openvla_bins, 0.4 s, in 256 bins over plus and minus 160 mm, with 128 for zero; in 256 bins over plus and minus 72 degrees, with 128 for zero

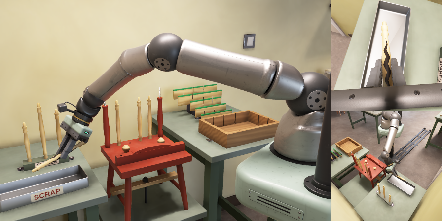R -350 146 1058, -48 87 -2, -69 -37 62, 15. Base. Camera 585, -1 -95 -30

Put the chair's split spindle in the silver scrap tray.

93 161 113 106 144 138 0 128 128 128
